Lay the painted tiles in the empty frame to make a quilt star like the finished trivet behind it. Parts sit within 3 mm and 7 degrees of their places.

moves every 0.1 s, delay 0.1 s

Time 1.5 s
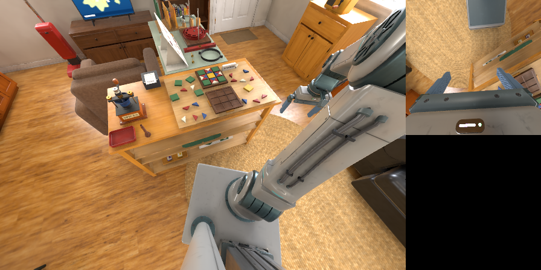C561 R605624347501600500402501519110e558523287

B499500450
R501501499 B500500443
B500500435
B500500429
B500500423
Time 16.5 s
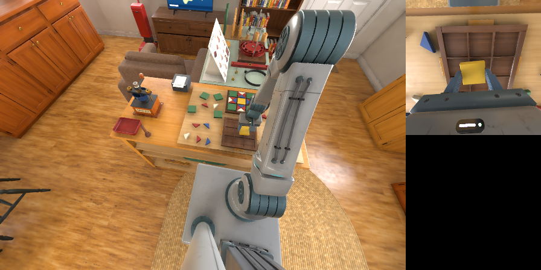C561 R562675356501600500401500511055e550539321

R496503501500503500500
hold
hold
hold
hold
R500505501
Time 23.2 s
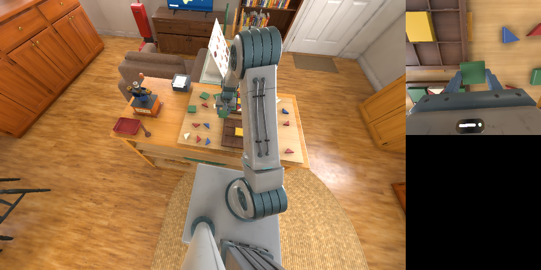C561 R534674386500600501401500511055e531549331

R524508476499504500500
R516508484500503500500
R508506492500502500500
hold
hold
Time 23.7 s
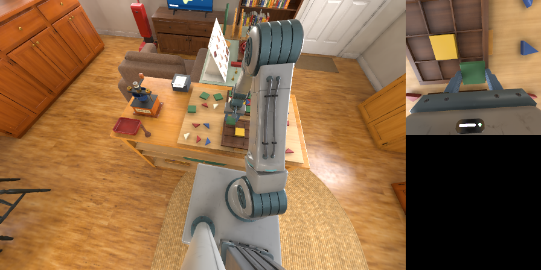C561 R545676376500600500401500517055e537546328

hold
R500504500
R500508500
R500512500
R500514500
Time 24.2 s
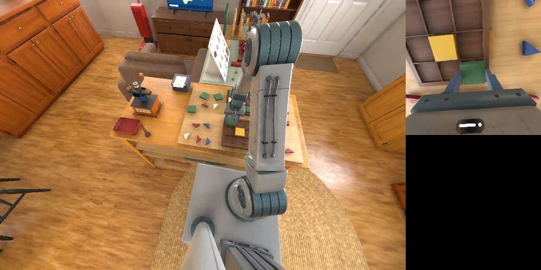C561 R545678375500600500402500517055e537547329

R500512500
R500509500
R500505500
hold
hold
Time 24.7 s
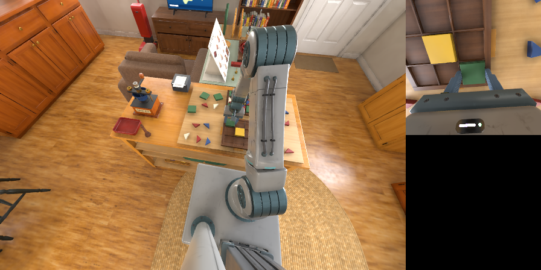C561 R545682375500600500402500517055e538549332

hold
R501502500500500500510
R501502500500500500504
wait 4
R500494500
R499487502500500500508
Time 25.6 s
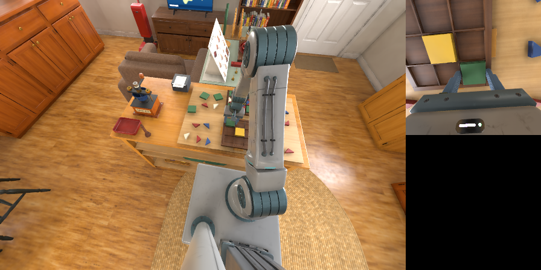C561 R545682375500600500402500517059e538550332

R497479510500497500500
R494476521500493500500
R491476534500490500500
R488480543500489500500
R486488549500489500500
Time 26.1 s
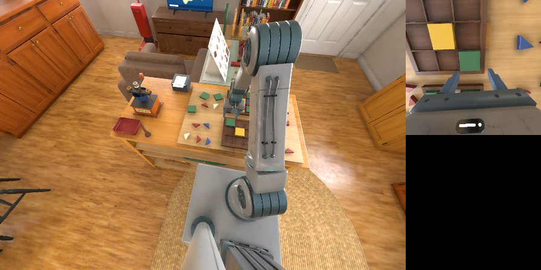C561 R543672383500600500400500510067e537546329

R485493552500489500500
R486498553500489500500
R486501553500489500500
R485506553501490501500
R485510552501489501500
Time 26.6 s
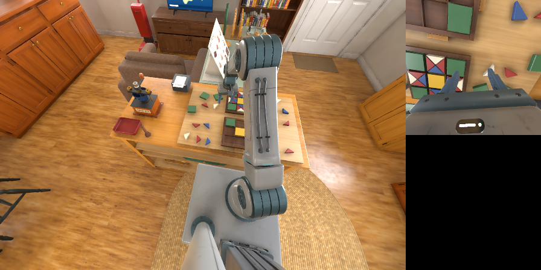C561 R537668406500600500400500492067e535558339

R487515550501489500500
R488519545500489500500
R490521535501491500500
R494519524501492500500
R497512513
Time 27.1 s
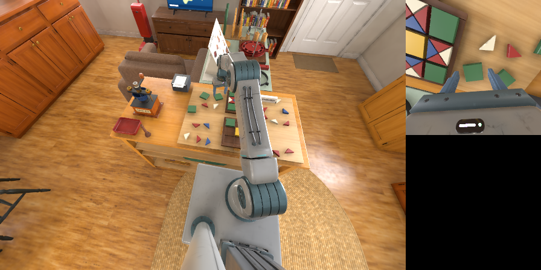C561 R530675431500600499404500473067e534582351

hold
hold
hold
hold
hold
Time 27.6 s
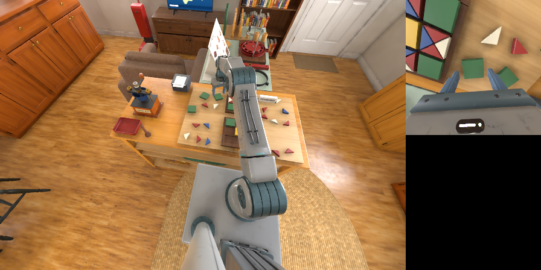C561 R529677434500600500405500469067e534588353

R500501501
hold
hold
hold
R501507500
R501513500
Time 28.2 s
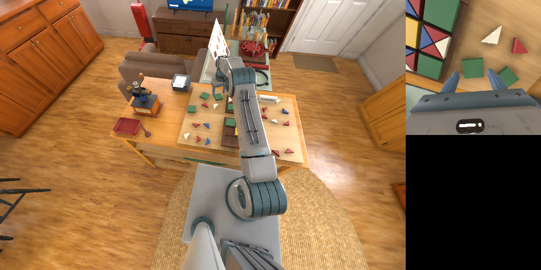C561 R529677435500600500405500469067e534588353

R501517499
R500516499
R500511500
R500506501
hold
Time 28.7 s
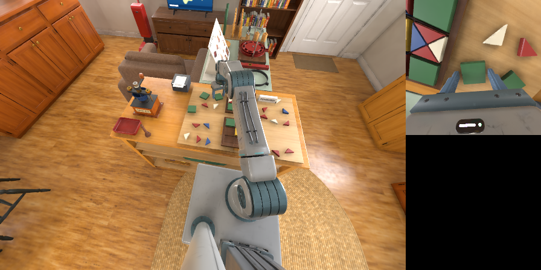C561 R529684435500600500405500469067e534592354

hold
R500501500500500500483
hold
hold
hold
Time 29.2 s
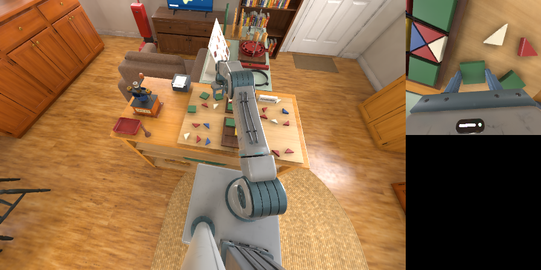C561 R529684435500600500405500469055e534592354

hold
R500501500500500500493
R500501500500500500504
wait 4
R500494500
R501486498
R507476491500503500500
R514470481500506500500
R523471469500508500500
R529476460500509500500e508442475
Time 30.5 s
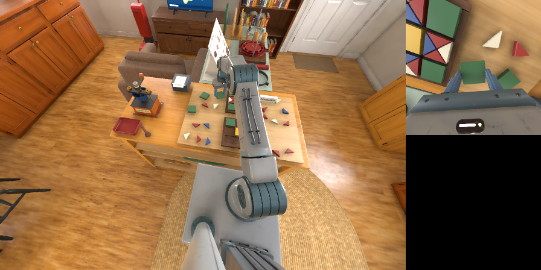C561 R531677432500600500404500471055e535582351

R533485454499509500500
R535490453499509500500
R536496451499509500500
R536499451500510500500
R535501451500510500500
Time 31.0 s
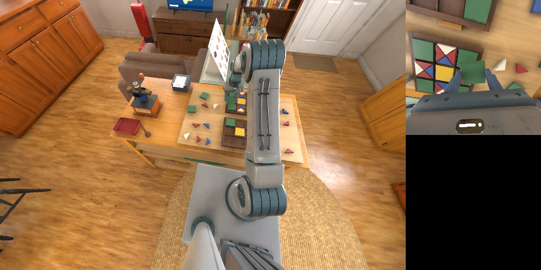C561 R548668409500600501401500488055e541558339

R535501451499510500500
R536504452499509500500
R535508452499509500500
R533512454500509500500
R530515458500510500500
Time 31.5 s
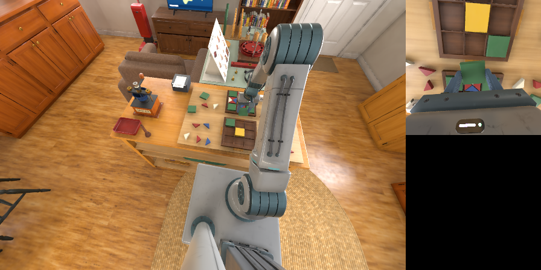C561 R563669387500600501400500503055e550547329

R524517468500508500500
R516517479499507500500
R508512490
R503506496
hold
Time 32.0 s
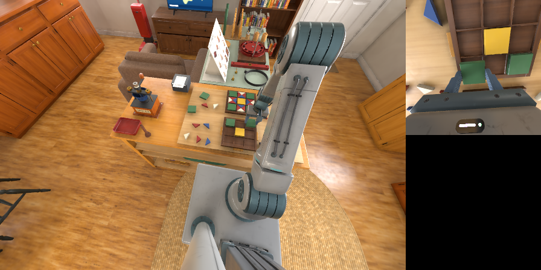C561 R576676371499600500401499517055e556546327

hold
hold
R500503500
R500507499501500500500
R500512499
R500514500
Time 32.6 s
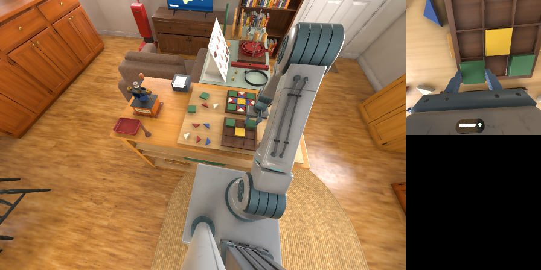C561 R576677370500600500401499517055e557546328

R500512501
R500509500
R500505500
hold
hold
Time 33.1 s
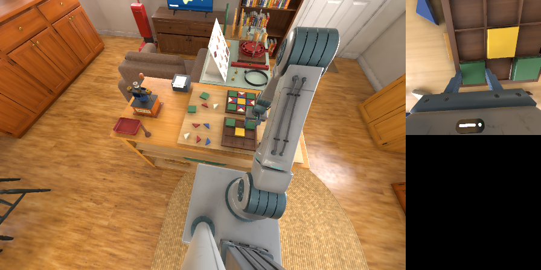C561 R576682370500600501401499517055e558549330

R500501500500500500510
R500501500500501500504
hold
R500501500500500500500
hold
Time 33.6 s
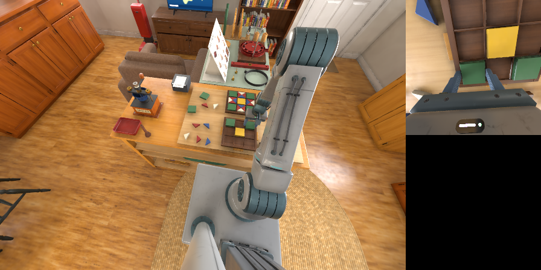C561 R576682370500600501402499518059e558549330

hold
R500495500
R499488501500500500508
R492479508500502500500
R483475516500503500500
R473476526500505500500
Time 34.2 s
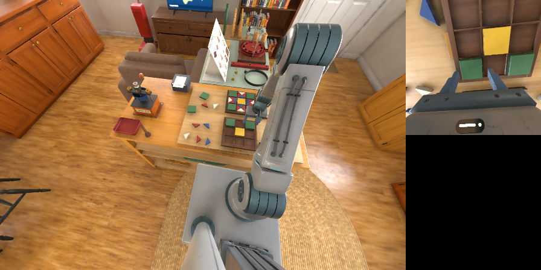C561 R574676372499600501402499519067e556547328

R466481531500505500500
R461488536500505500500
R459493538500505500500
R459498539500505500500
R459500539500506500500
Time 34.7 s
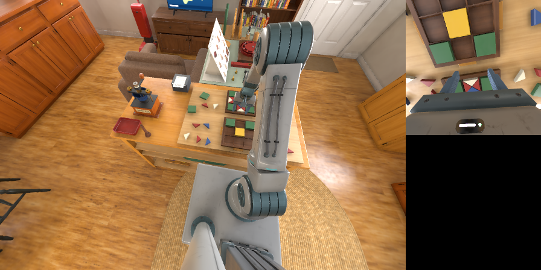C561 R558668387500600501404499526067e543547330

R459501538500506500500
R458501538500505500500
R458502539500505500500
R458502539500505500500
R459502539500505500500
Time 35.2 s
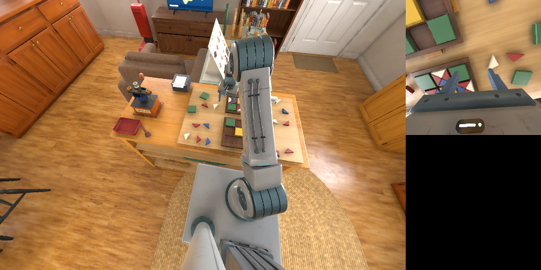C561 R535668408500600500407500537067e531557338

R459502539500505500500
R459505539500505500500
R459509538501505500500
R461515536501505500500
R464519534501505500500
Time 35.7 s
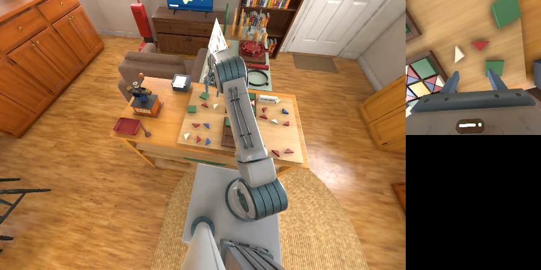C561 R515670427500600500410500545067e521575346

R473521527500505500500
R482519519500504500500
R491512509
R497505504501501501500
hold
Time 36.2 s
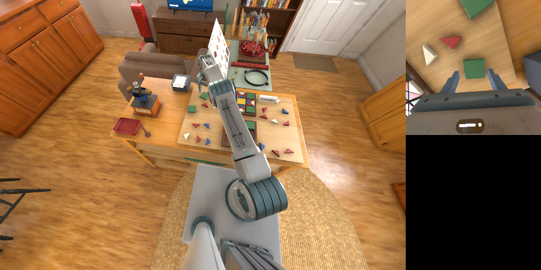C561 R504678437501600499414501550067e518600353

hold
R500501500
R499504500
R499510501
R499515501
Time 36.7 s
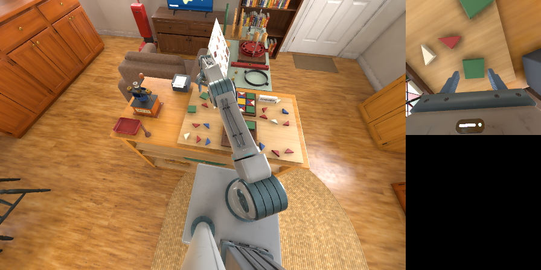C561 R504678437500600500414500550067e518600353

R500517501
R500513500501500500500
R500508500
R499504500
hold
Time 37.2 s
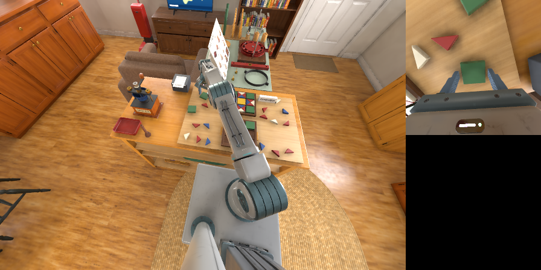C561 R504684437500600501414500550067e518603354

R500501500500500500483
hold
hold
hold
R500501501500500500493
R500501500500500500504
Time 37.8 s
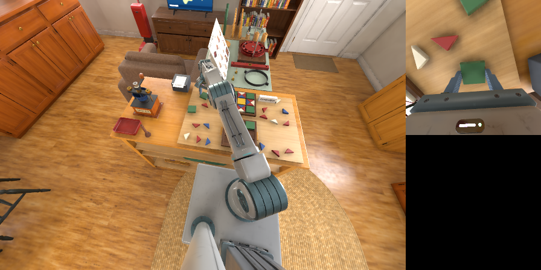C561 R504684437500600501414499550055e518603353

hold
R500501500
hold
hold
hold
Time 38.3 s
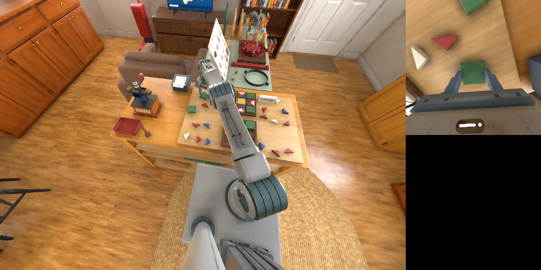C561 R504684437500600501414500550055e518604353

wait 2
R500494500
R501486499
R504476490500498500500
R508471479500497500500
R513470465500496500500e494427477
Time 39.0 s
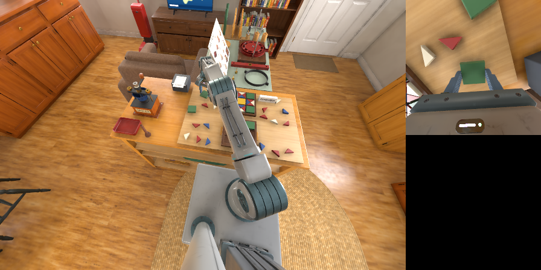C561 R505678435500600501413499549055e518598352

R517476455499495500500e496429471
R520484449499494500500
R521491447499495500500
R521496445499495499500
R521500445499495499500
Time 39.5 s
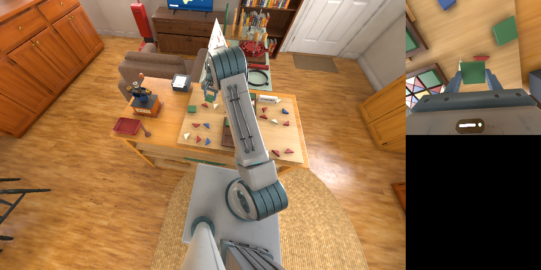C561 R513668412499600501409499542055e517565340

R522501445499495500500
R523501446499495500500
R522501446499494500500
R520501446500494499500
R521501446500495500500
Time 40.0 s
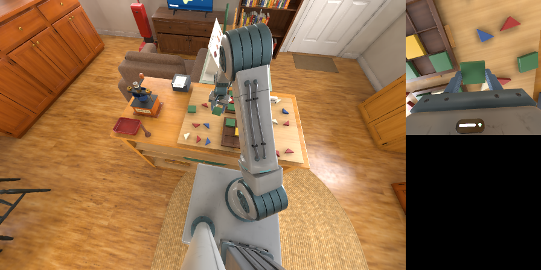C561 R523668388500600501406499533055e523547327

R522501446499495500500
R522504446499495500500
R520508447499495500500
R519512449500495500500
R518516454500495500500
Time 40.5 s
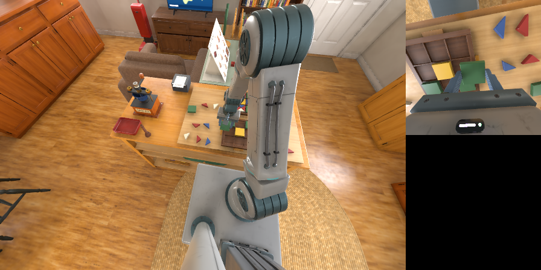C561 R534670358500600501403499524055e531537317

R514518464500495499500
R510517476499496500500
R505511488
hold
hold
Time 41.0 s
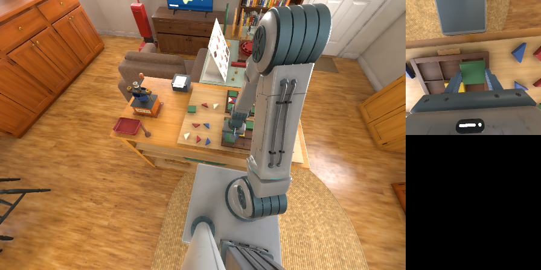C561 R540676345500600500402500518055e537536317

hold
hold
R500505501
R499509501
R499513501
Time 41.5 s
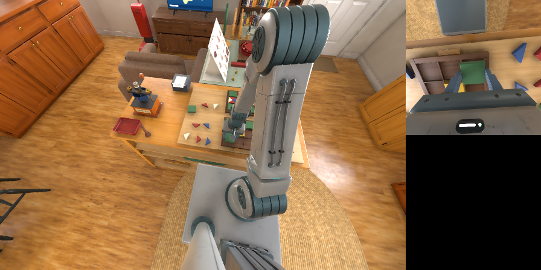C561 R540677345500600500402500518055e537537318

R499514500501499500500
R500513500
R500509500
hold
R500502500
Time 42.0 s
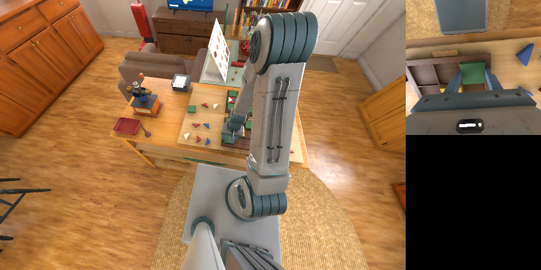C561 R539682345500600501401500517055e538541323

hold
hold
R500502500500501500510
R500502500500500500504
R500502500500500500500
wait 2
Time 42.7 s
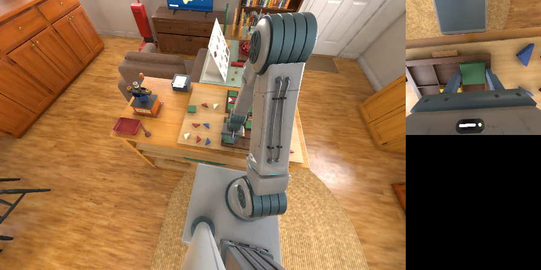C561 R539682345500600501402500517059e538541323

hold
R500495500
R499488501500500500508
R493484508500499500500
R485484516
R476487526500498500500
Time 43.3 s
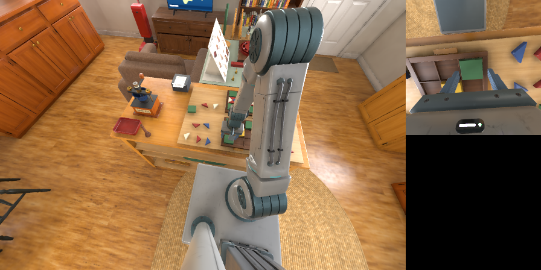C561 R537677347500600501401499517067e536538319

R469489532500498500500
R465493537500498500500
R463496540500498500500
R462500540500498500500
R462501540500498500500
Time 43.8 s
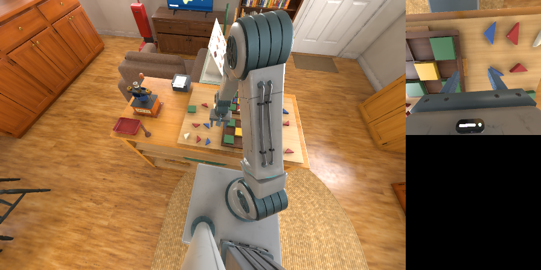C561 R523673362500600501401500514067e525540319

R462502540500498500500
R462501540500498500500
R462502540500498500500
R462502540500498500500
R462504540500498500500
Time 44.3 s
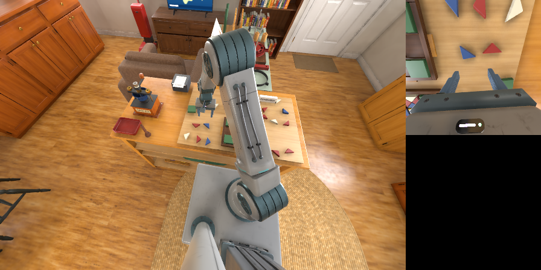C561 R502673384500600500401500510067e514549326

R462505540500498500500
R464509537500498501500
R467511534501498501500
R475512526501498501500
R483511518501498500500
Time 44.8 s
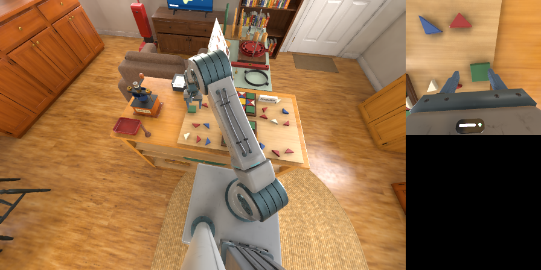C561 R485676403500600500400500507067e506565335

R492507509
R497503504
hold
hold
hold
R500507500
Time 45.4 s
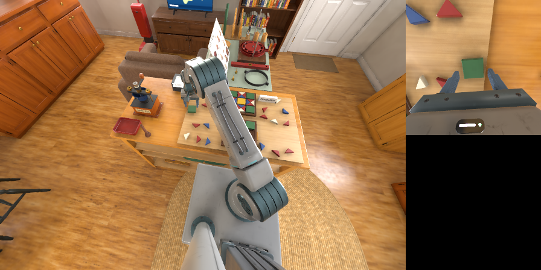C561 R481678406500600500400500505067e504571338

R501513499
R501517499
R500516499
R500511500
R500506501
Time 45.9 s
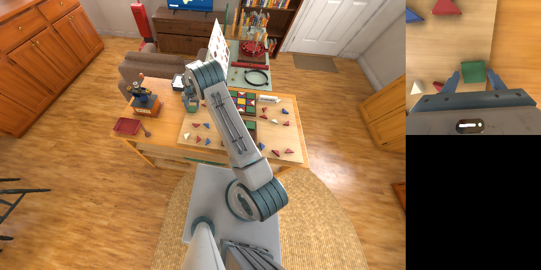C561 R481684406500600500400500505067e503574339

R500502500
hold
R500501499500500500483
R500501500
hold
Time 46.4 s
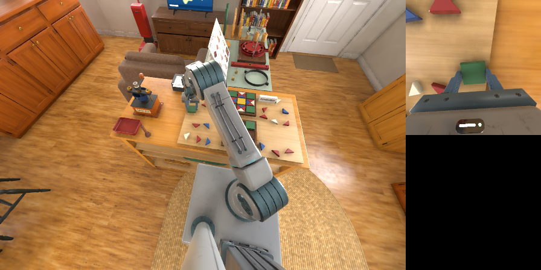C561 R482684406500600500400500505056e503575339

hold
R500501500500500500493
R500501500500500500504
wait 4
R500494500e498492495
R502487499500499500500
R509481493500494500500
R519480487500488500500
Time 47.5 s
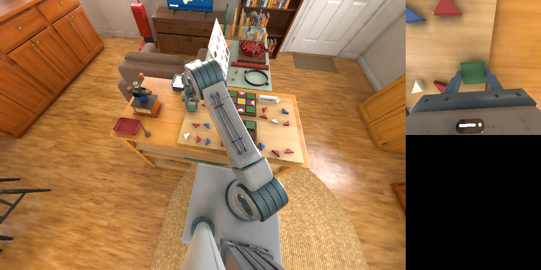C561 R482681406500600500400500504055e503573338

R530481479500484500500
R537485472499481500500
R543490467499480500500
R546494466499480500500
R546497466500480500500
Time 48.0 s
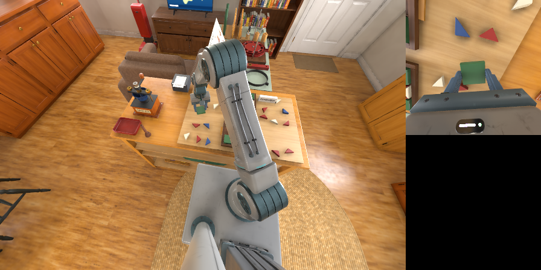C561 R499673393500600500403500474055e513557333

R546500466500480500500
R546501465500480500500
R547501465499481500500
R547500466499481500500
R546501466500480500500
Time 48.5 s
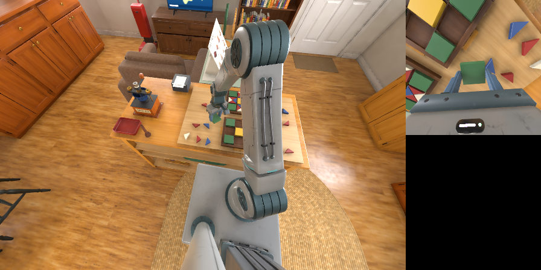C561 R522673376500600500418500443055e529545327

R546501466500480500500
R546501465500480500500
R546500466500480500500
R546501466500480500500
R546502466500481500500
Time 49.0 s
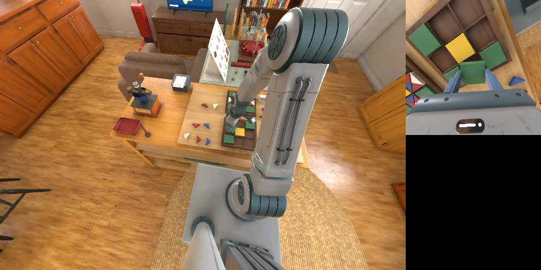C561 R545673359500600501442501418055e546538320

R546504466500481500500
R544506468500480500500
R539508471499480500500
R530509477499482500500
R520509484500486500500
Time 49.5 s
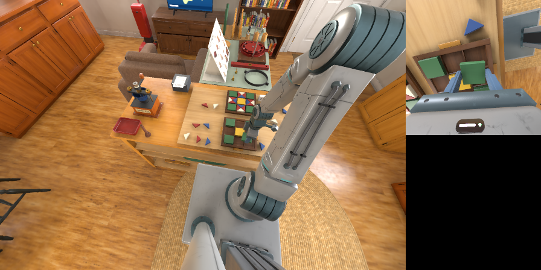C561 R566675343500600500473500404055e563536313

R510506492500492500500
hold
hold
hold
R501505500501500499500
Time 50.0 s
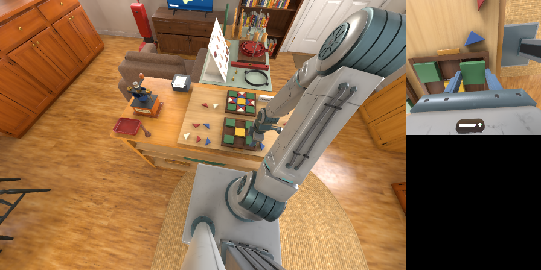C561 R570676340500600500483500402055e568537312

R501508499
R500512499500500499500
R500514500500500499500
R500513500
R500510500
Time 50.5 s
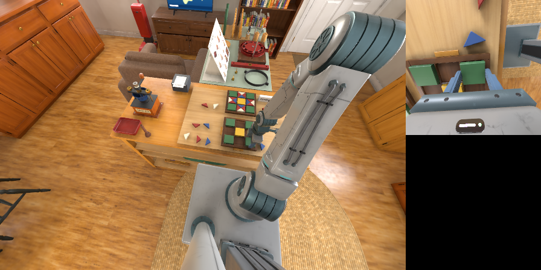C561 R570681339501600501483501401055e567539316

hold
hold
hold
R500502500500500500510
R500502500500500500504
hold
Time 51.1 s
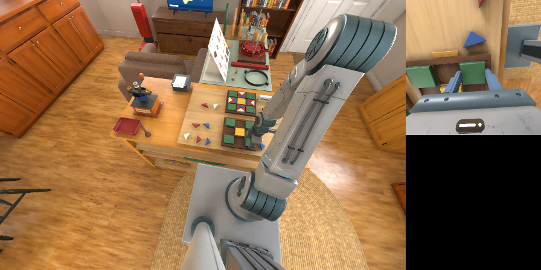C561 R570682339501600501483501401063e566541318

hold
hold
hold
R500495500
R501488501500501500478
R508484507500503500500
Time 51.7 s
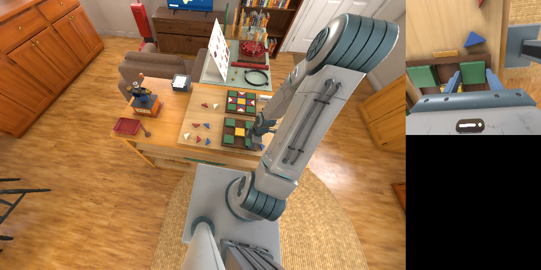C561 R570682339501600501483501401059e566540318

R516484515500506500500
R527487524500508501500
R535490530500509501500e517500490
R540494535500509501500
R541496537500509500500
